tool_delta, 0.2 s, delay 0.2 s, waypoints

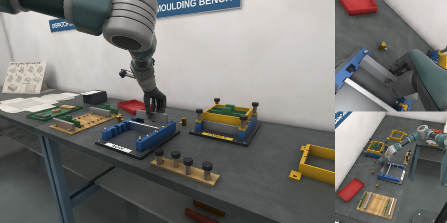R -79 273 813, -10 99 -8, 45 12 88, 8, tips 16 34 124, 20 58 126, 3 57 125, -13 55 121, -27 54 109. Base. Camera 347, -1 30 95, 100 3 0

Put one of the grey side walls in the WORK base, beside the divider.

R500504501500499500492t500537481i500473487m501491495r501497499l501499500 B501500500
